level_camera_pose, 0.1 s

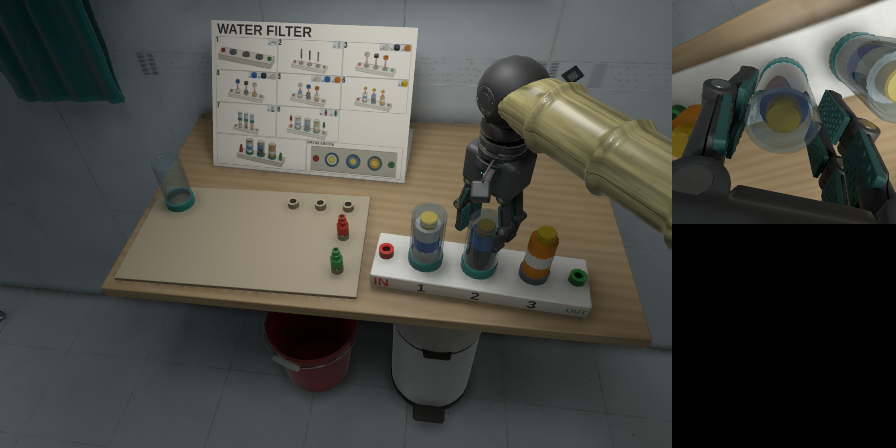R 197 586 556, 0 100 -1, -67 1 74, 53. Base. Camera 722, -4 72 70, 100 6 0
R549647389500600499433501574053 B500500500

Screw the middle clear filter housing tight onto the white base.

R550647389501600499472501596047
